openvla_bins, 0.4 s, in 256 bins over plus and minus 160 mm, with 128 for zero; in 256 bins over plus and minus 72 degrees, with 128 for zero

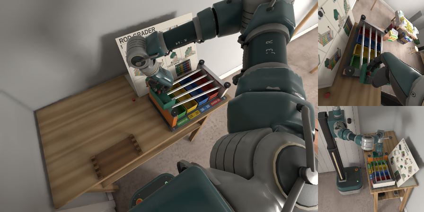R 1 -74 612, -18 54 82, 96 -9 26, 17, tips 15 29 124, 24 60 126, 6 61 125, -10 43 56, -22 42 51. Base. Head -32 59. Camera 631, 0 -52 -86

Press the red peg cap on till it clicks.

139 126 123 130 136 123 43 128 129 128 128 129 128 128 129 128 128 125 132 128 126 131 128 128 128 128 128
